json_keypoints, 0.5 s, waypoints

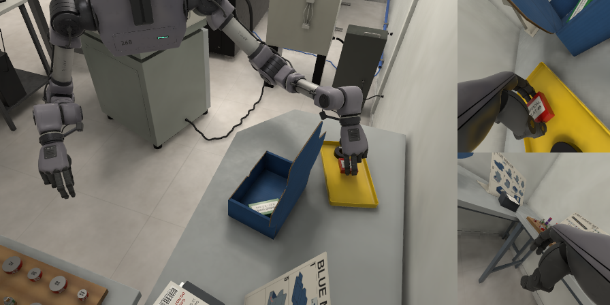R 448 -318 883, 33 2 -94, 94 1 33, 54, tips 15 12 124, 24 81 125, 5 81 125, -11 40 66, -27 37 59. L 590 549 844, 12 21 -97, -92 39 -3, 51, tips 15 -13 124, 23 -79 125, 5 -79 125, -12 -41 58, -27 -38 53. Base. Camera 1211 -84 1695, -67 23 -71, 31 95 1
{"right": {"points": [408.2, -320.3, 996.1, 413.3, -318.8, 870.7, 483.0, -318.1, 895.3], "thumb": [14.9, 12.0, 124.2], "index": [23.6, 80.9, 125.0], "middle": [5.0, 81.1, 125.1], "ring": [-11.3, 39.9, 66.0], "little": [-27.0, 37.4, 59.2]}, "left": {"points": [575.4, 523.3, 960.7, 557.4, 562.3, 843.1, 623.0, 534.8, 845.5], "thumb": [15.0, -13.1, 124.2], "index": [23.4, -79.2, 125.2], "middle": [5.0, -79.3, 125.4], "ring": [-11.5, -40.5, 58.0], "little": [-27.2, -38.0, 53.3]}, "base": [0.0, 0.0, 0.000]}

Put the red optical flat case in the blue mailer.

{"right": {"points": [408.3, -320.3, 996.1, 413.5, -318.8, 870.7, 483.1, -318.1, 895.3], "thumb": [14.9, 12.3, 124.2], "index": [23.6, 81.0, 125.0], "middle": [5.0, 81.2, 125.0], "ring": [-11.2, 39.5, 66.2], "little": [-27.0, 37.4, 59.1]}, "left": {"points": [576.1, 523.6, 981.4, 564.6, 559.6, 864.1, 616.7, 537.8, 865.9], "thumb": [16.0, -28.2, 122.3], "index": [22.5, -71.0, 124.4], "middle": [5.0, -71.0, 123.4], "ring": [-11.5, -41.3, 56.9], "little": [-27.3, -39.2, 51.1]}, "base": [0.1, 0.0, 0.000]}
